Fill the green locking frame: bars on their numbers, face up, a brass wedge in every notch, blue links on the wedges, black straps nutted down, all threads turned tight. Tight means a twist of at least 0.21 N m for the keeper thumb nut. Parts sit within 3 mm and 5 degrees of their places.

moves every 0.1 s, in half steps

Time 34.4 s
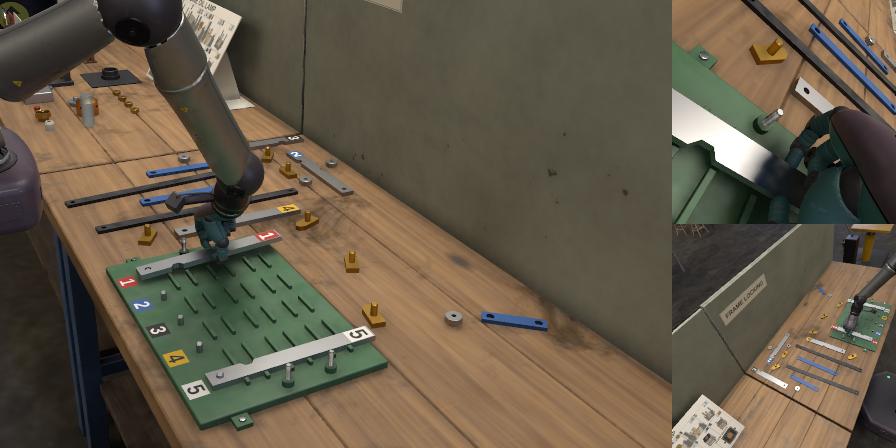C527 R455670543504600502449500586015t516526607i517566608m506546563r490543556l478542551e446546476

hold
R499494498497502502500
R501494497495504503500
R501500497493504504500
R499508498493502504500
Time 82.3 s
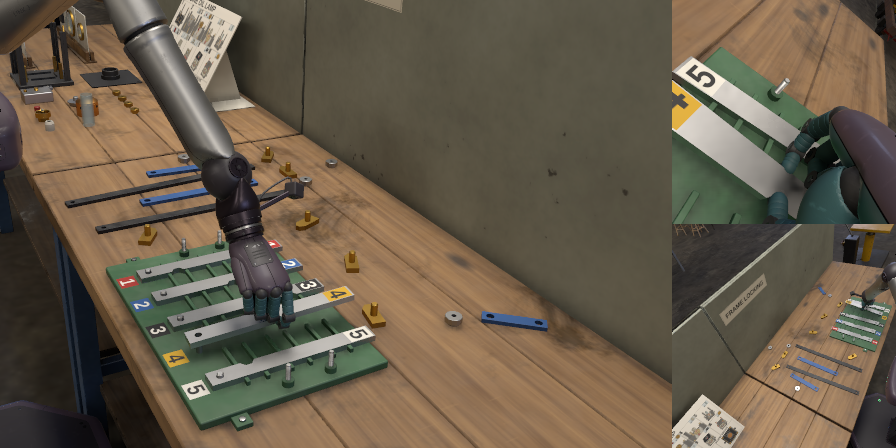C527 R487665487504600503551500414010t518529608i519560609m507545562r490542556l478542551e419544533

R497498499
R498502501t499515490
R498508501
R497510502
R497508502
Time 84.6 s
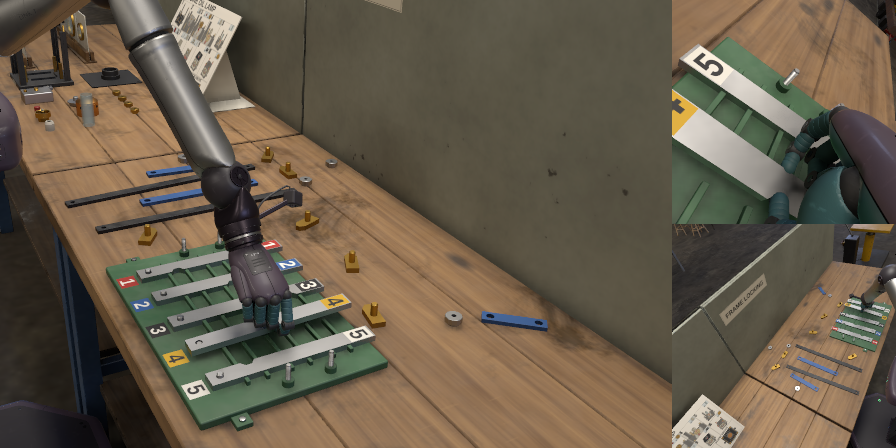C527 R486669488504600502552500414009t517529608i519561609m507545562r490542556l478542551e421547536

R494500509496494501500
R496508505497496502500e510512522
R495514503498498504500e510518512
R497514502496500505500e508518502
R497508502
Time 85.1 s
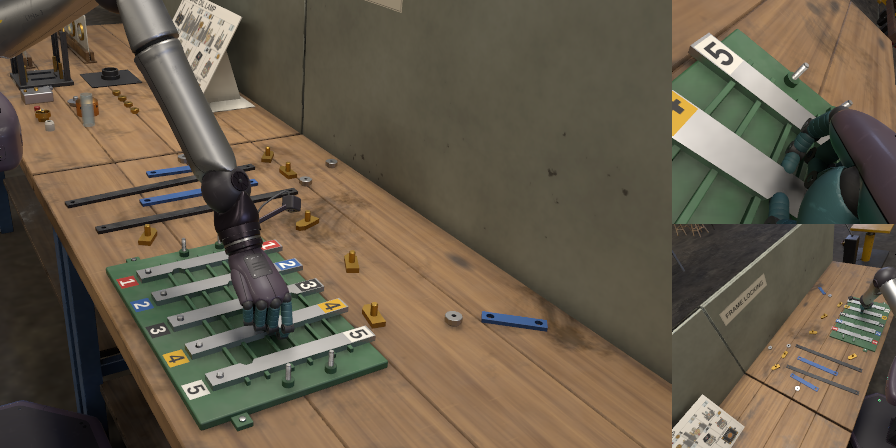C527 R486672489502600500554499416009t517529608i519561609m507545562r490542556l478542551e423549540

hold
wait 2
R497498499t500508497i501489494
Rt500500501i500499500
Rt500498500i500502500
Rt500495499i500504499
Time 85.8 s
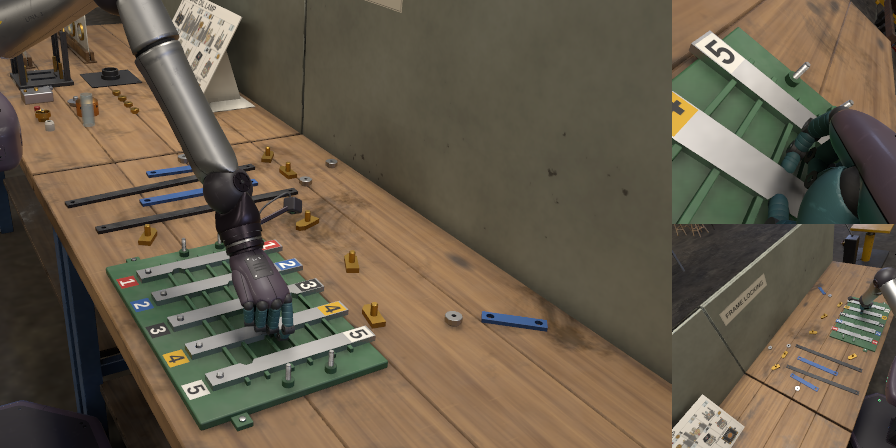C527 R486672489502600499554499416012t517527609i519562610m507545562r490542556l478542551e423550539

Rt499490498i499513498m500499503r500499502l500499501
R497500502t498489498i498513498m500499506r500497503l501498504
Rt499496499i498509499m500500507r500498506l500499503
Rt501501500i499502500m500500506r500499504l501498505
Rm500500505r500500503l500500503
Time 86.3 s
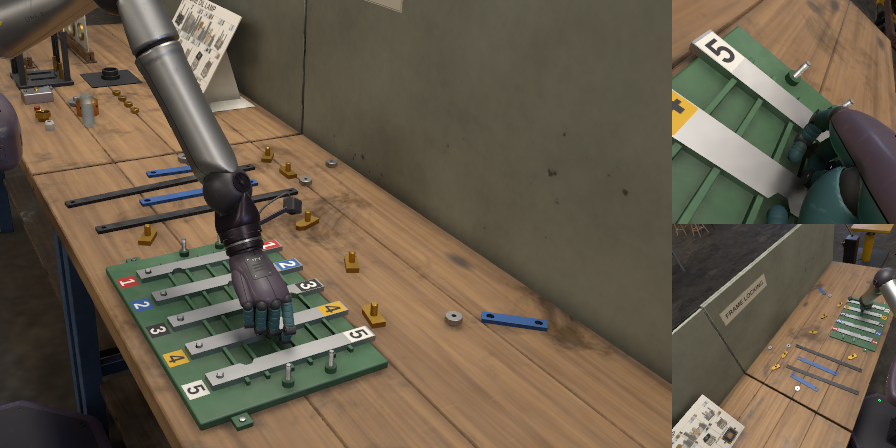C527 R486672489502600499554499416025t516519607i517574608m507544570r490540561l478540555e423550540

Rt501501500i500499500m500499504r500500502l500500503
Rm500499503r500500502l500500502
Rr500500502
Rr500500502
Rr500500502l501500501
R497496499r500500502
R497488499
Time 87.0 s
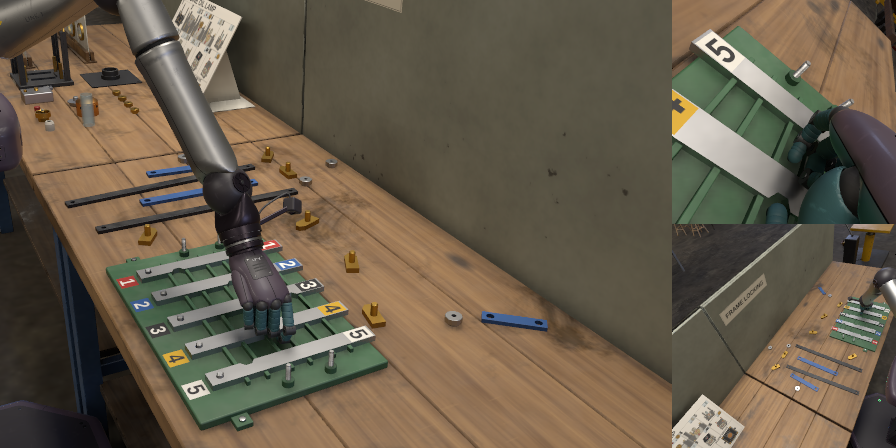C527 R486672489502600499554499416024t517520607i517574608m507543574r490540565l479540559e423550540

R500476500l500499501
R508456504500496500500
R521442510500492500500t500506500i500495500
R542446520500484500500
R566458528500476500500i501495500
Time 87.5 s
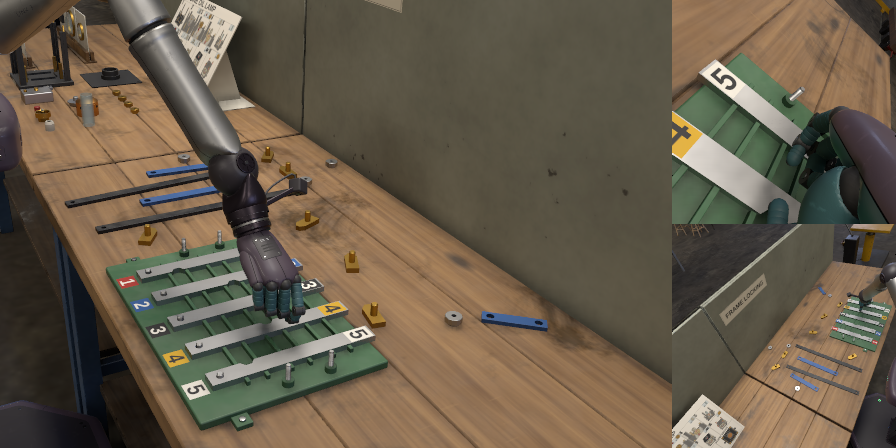C527 R490664491502600499558499419017t517525607i517569608m507543574r490540566l479539560e420545536

R591476541501468502500i501496500
R612488551501460502500i500498500e506544448
R624496555501458502500t501501500e515568450
R625498556500456500500t500499499i500498499e519582456
R614500550500460500500t501502499i501496499m500500499r500501499l500500499e519590464
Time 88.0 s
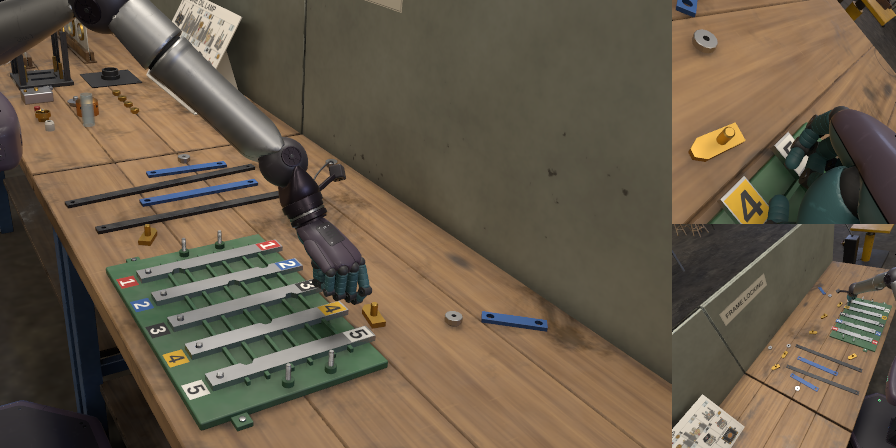C527 R514662501500600500579500438014t517526606i517566607m507543574r490540566l479539560e421554525

R597502542502466499500t500500499i500499500m500500501r500501500l501500500e520588475
R569506529502474499500t500501500i500501500
R545510521502482499500r500500501
R522508512
R509504506499496498500
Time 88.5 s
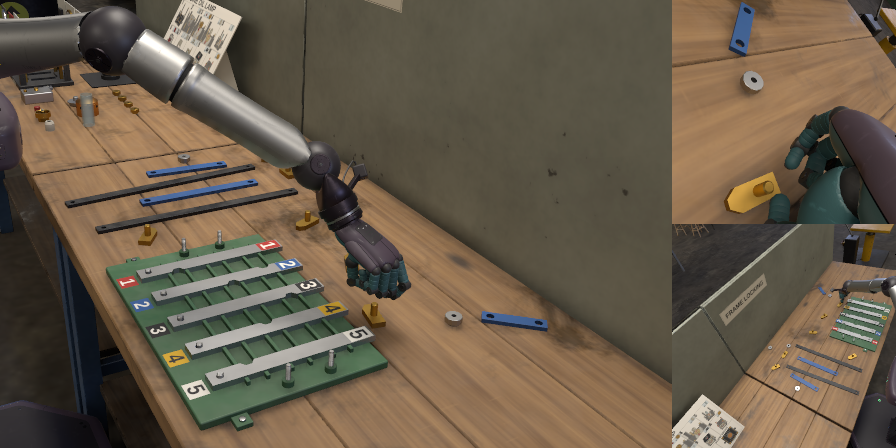C527 R527664506499600501587501451013t517527606i518566607m507543575r490541566l479539560e424568522

R501498502
hold
hold
R496508501
R496522501
R496538501
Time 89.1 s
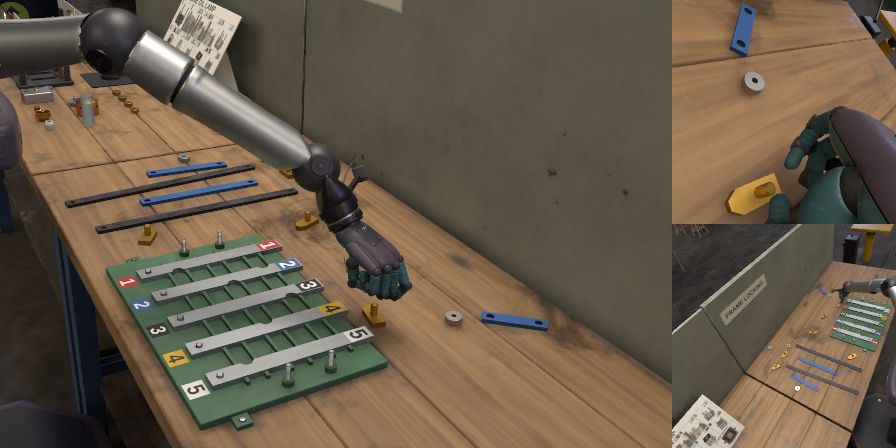C527 R527664506500600500587500451013t517527606i518566607m507543575r490541566l479539560e424569522

R497548499
R498542501
R498532501
hold
hold
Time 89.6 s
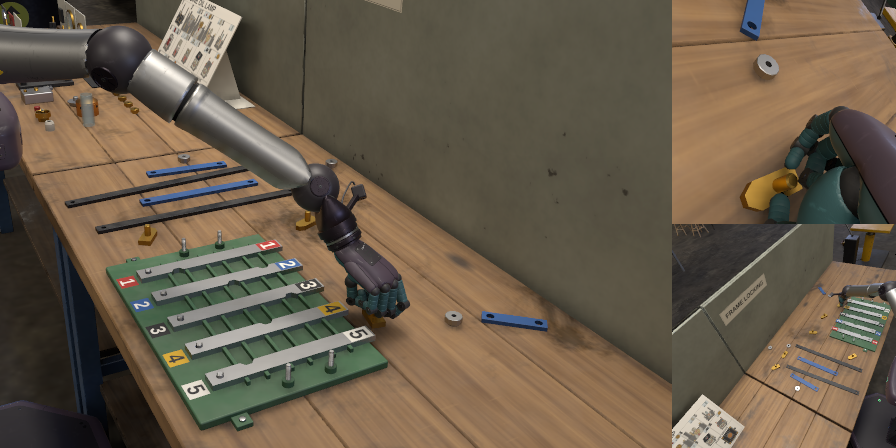C527 R527673506500600500587500451013t517527606i518566607m507543575r490541566l479539560e425576523

hold
Rt500505500i500496500
hold
Ri500496500
Ri500496500
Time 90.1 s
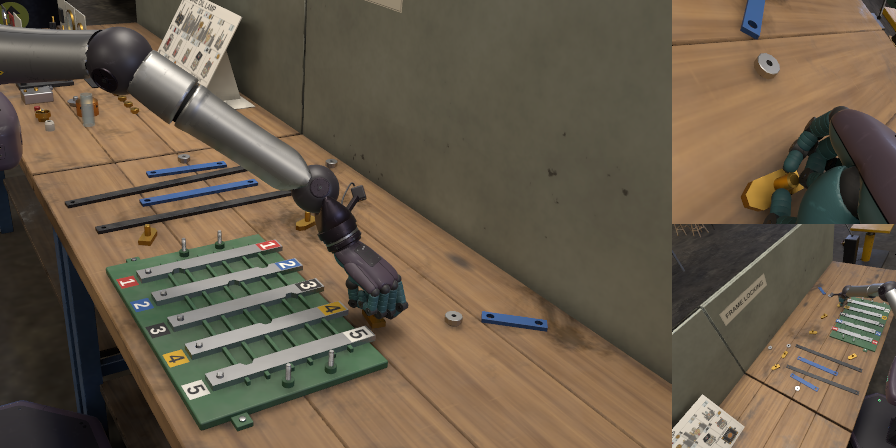C527 R527673506500600500587500451006t517532606i518562607m507543575r490541566l479539560e425576523

Rt500501500i500496500
Rt500501500i500496500
Rt500503500i500495500
Rt500502500
Rt500498500i500495500
Rt500501499i500499499m500500499
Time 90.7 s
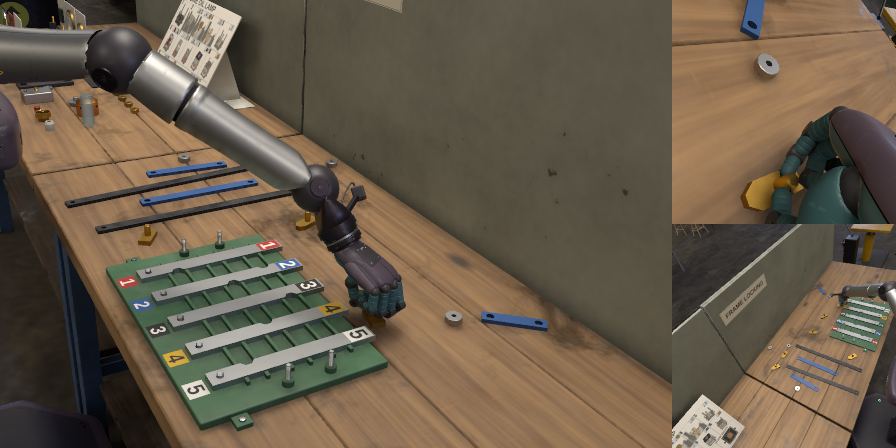C527 R527673506500600500587500451003t517532607i518556608m507543575r490541566l479539560e425576523

Rt501504498i501497498m500500497r500500497l500500498
Rt501507497i501497497l500500497
Rm500500497
Rt501506498i501495498m500500497r500500497l501500497
Rm500500497
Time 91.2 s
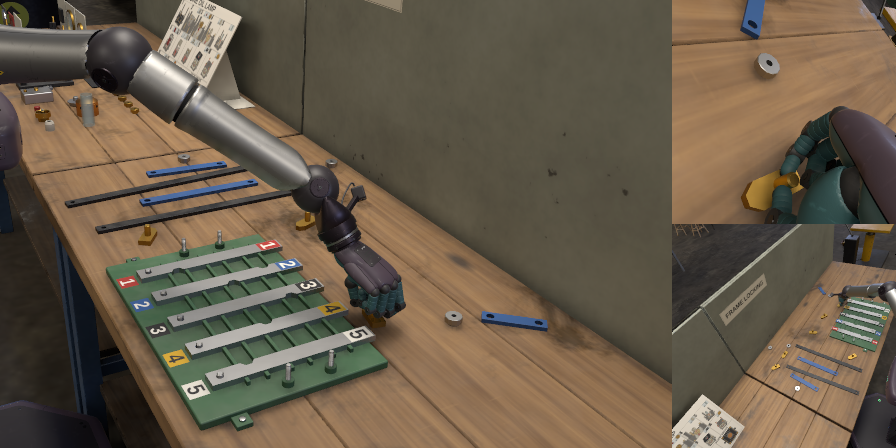C527 R527673506500600500587500451001t518534606i519557608m507543570r491540562l479539556e425576523

Rm500500497r500500497l501501498
Rm500500497r499500497l500500498
hold
Rm500500497r500501497l500500498
R496496501
R496488501m500500497r500501498l500501498
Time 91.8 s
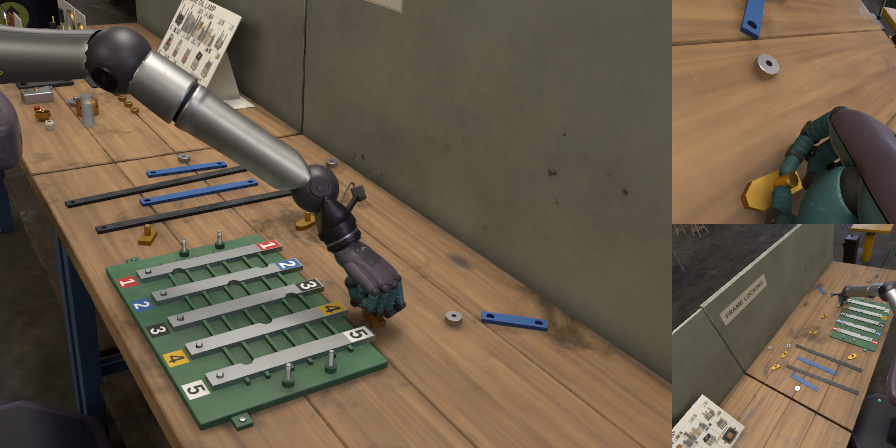C527 R527673506500600500587500451001t518534606i519557608m507543565r490541558l479539553e425576523

R494474502499500498500
R491456501
R475446502496496498500m500501499r500501499l500501499
R452444503493492497500
R436456504491488497500
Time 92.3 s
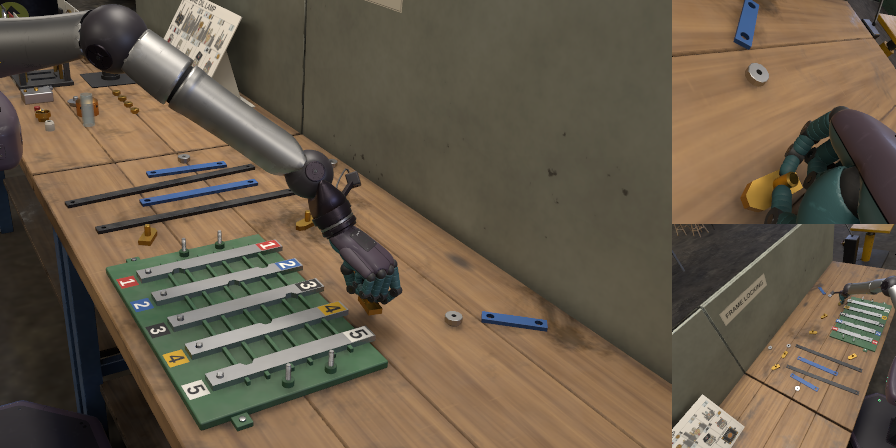C527 R524666506501600498588498453001t518534606i519557608m507544563r490542556l478541551e424565522

R435472502491488497500i500494497m500501499r499501499l500501500
R443488504491490497500
R449496502493492497500
R450500504493492497500
R447504503493492497500
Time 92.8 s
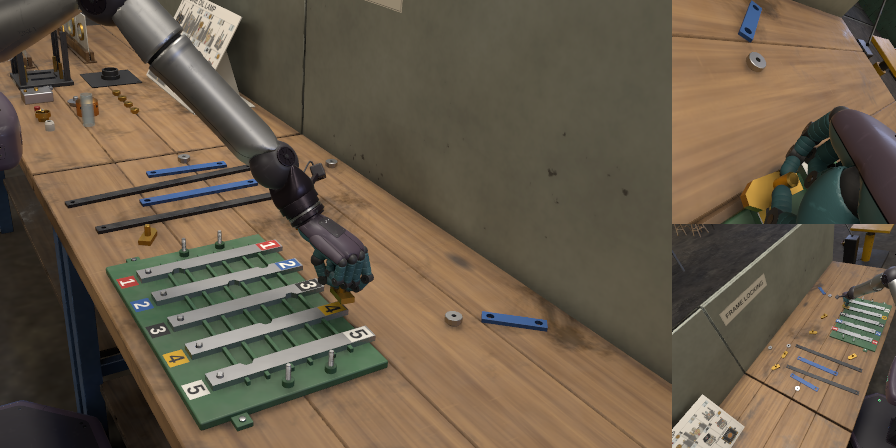C527 R512663506504600492591493459002t518534606i518557608m507545562r490543556l478542551e422551530

R446506505493492500500
R447502503493494500500
R453492502493494497500
R458486499492494496500
R460486497491492494500
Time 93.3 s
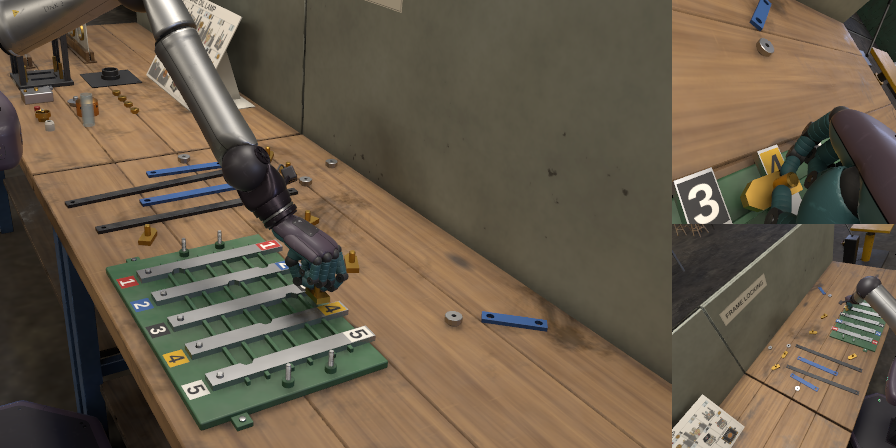C527 R503664508506599488593490465002t518534606i518557608m507545562r490543556l478542551e426553563

R459494496492494496500
R460504500494494494500
R467504500495494496500
R478504500496496498500
hold
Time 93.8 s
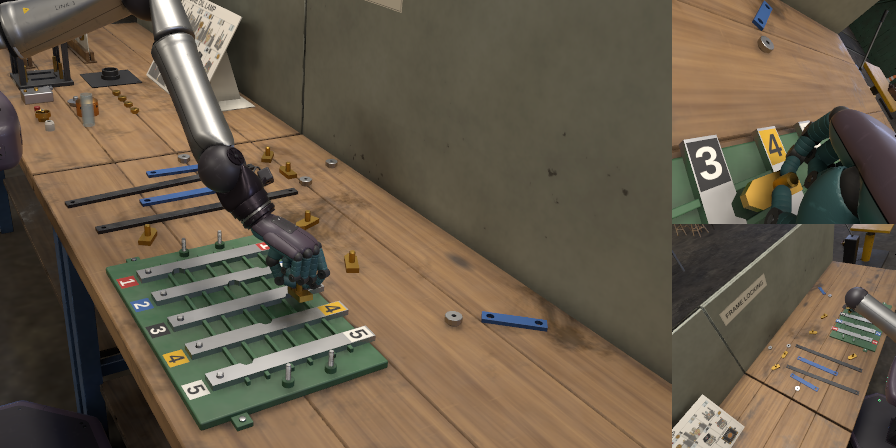C527 R496664507510598484594486470002t518534606i518557608m507545562r490543556l478542551e426560576

hold
R497498499
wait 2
R497500499499498496500
R497504499498494494500
R497510499497494492500
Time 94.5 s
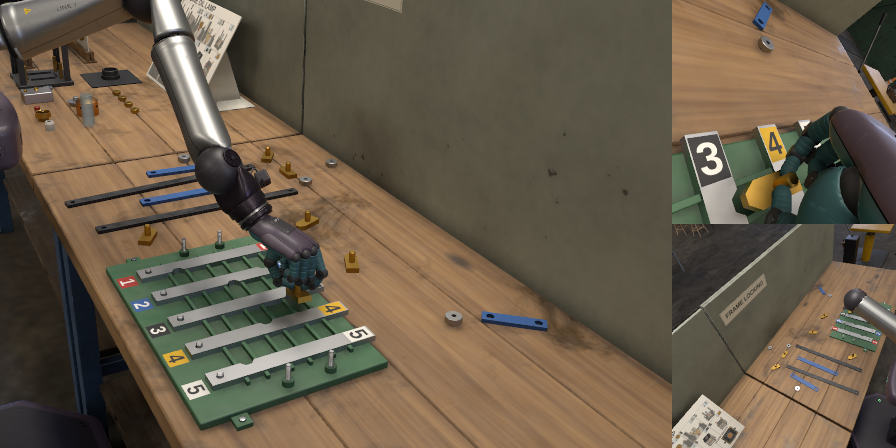C527 R496664507511598483594484471002t518534606i518557608m507545562r490543556l478542551e426562578

R498512501498494494500
R497510502
R493506504
R494504506502500499500t500504498i502494496
R495504503503500501500
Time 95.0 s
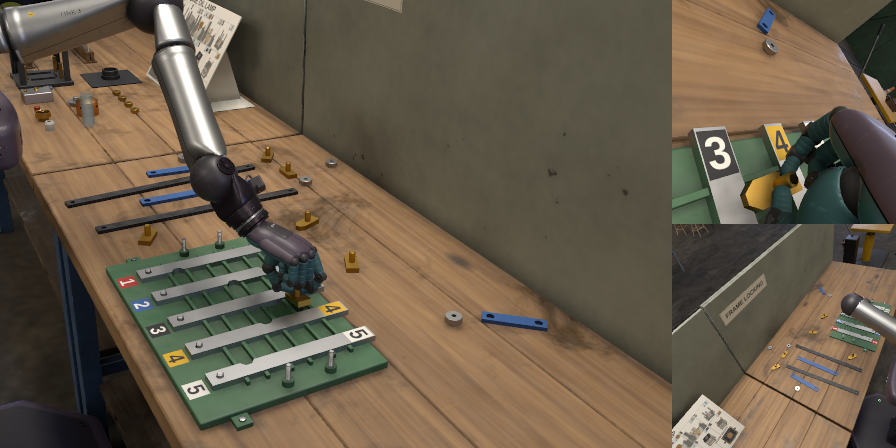C527 R495666508514598483595482473002t518534606i518557608m507545562r490543556l478542551e426566580

R497506499507500503500
R499508498512500507500
R501510497515500509500
R502510496519500511500
R501510494519500511500
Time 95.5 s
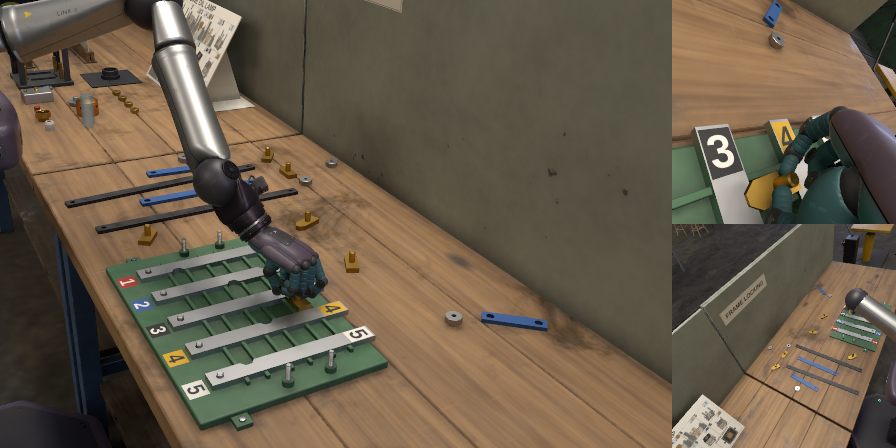C527 R495669507510599491595488472002t517534606i520557608m507545562r490543556l478542551e427563572

R501506494518500510500
R499502496512500507500
R499498498
hold
hold
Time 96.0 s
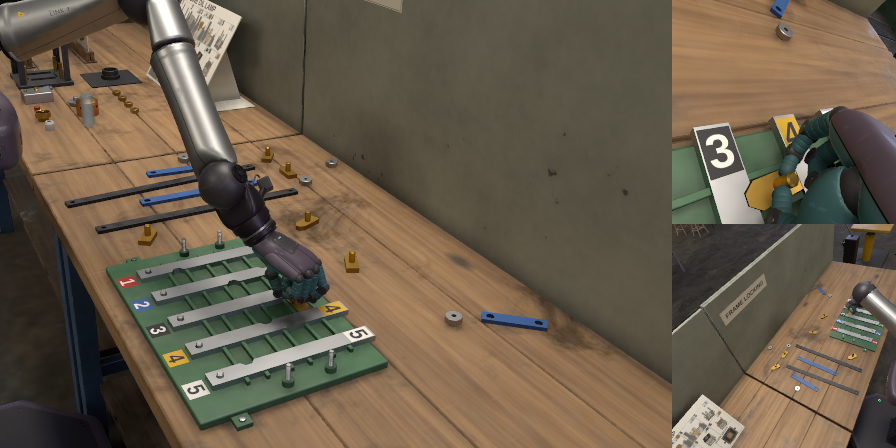C527 R496670507505600499596495471002t517534606i520556608m507545562r490543556l478542551e428559564

hold
hold
hold
R499498498
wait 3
Rt500503499i500497498
Rt500501500i500499500
Rt500498500i500502500
Rt500496501i500504500
Rt500493499i500509499m500499502r500499501l500499501
Rt500493500i499508500m500499506r501497503l500500503
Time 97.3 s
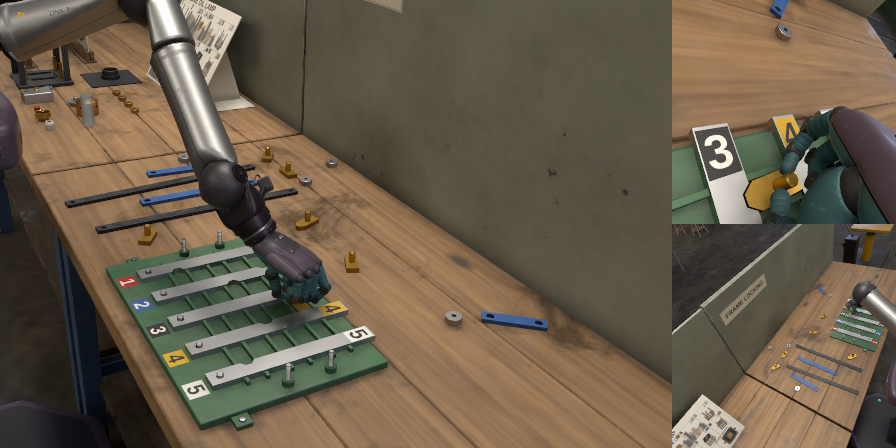C527 R496670507505600499596495471008t517530607i520561608m507545562r490542556l478542551e428559564

Rt500498500i498505500m500500507r500498506l500499503
Rm500500506r500499504l501498506
Rt500502500m500500506r500500503
Rr500500502l500500503
Rm500499504r500500502l500500502
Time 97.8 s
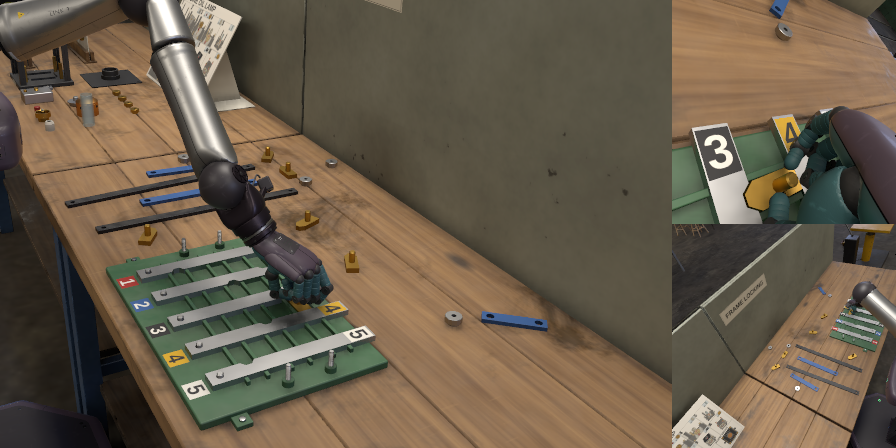C527 R496670507505600499596495471012t517528606i518566608m507544572r490540562l478539557e428559564

Rr500500502
Rr500500502
Rr500500502l501500501
Rr500500502
R497490499
R497480499r500500501
R498460501
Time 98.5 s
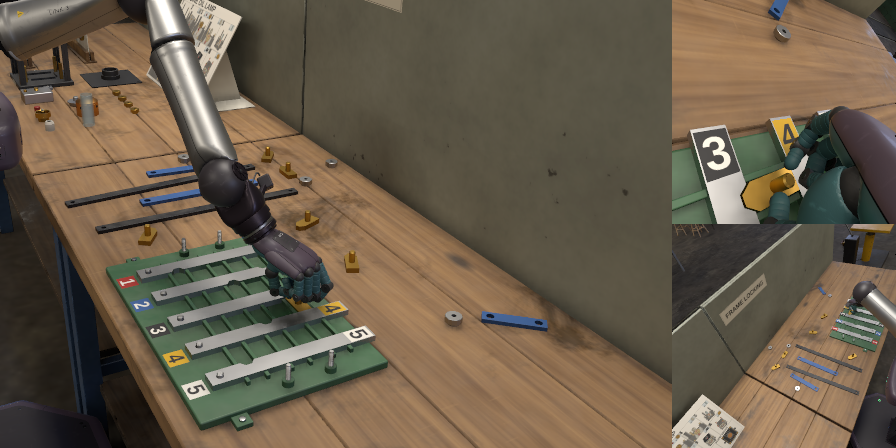C527 R496668507505600499596495471011t517528606i518566608m507543574r490540566l479539559e428558564

R499444503t500499500i500501500
R505442516500502500500
R513452530501504502500
R527470556501508502500
R541484581499512503500
